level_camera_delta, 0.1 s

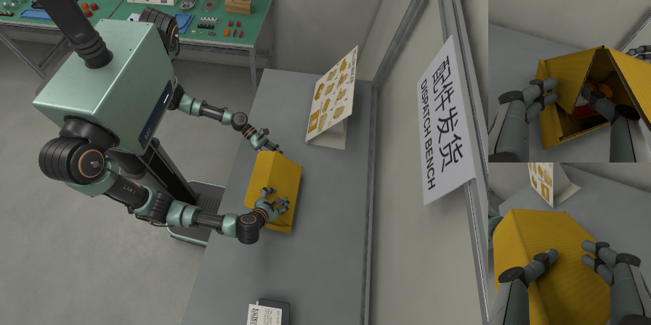R 52 902 334, 45 60 66, 66 27 -70, 33, tips 0 -25 146, 12 25 146, -12 25 147. L 55 958 521, 65 34 -68, -56 -38 -73, 34, tips 0 25 146, 12 -25 147, -12 -26 147. Base. Camera 1076, -8 88 47, 100 9 0

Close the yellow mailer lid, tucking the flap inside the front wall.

R500501499500500500501t500499500i500500500m500500500 L490499507500500500499t500500500i500500500m500501500
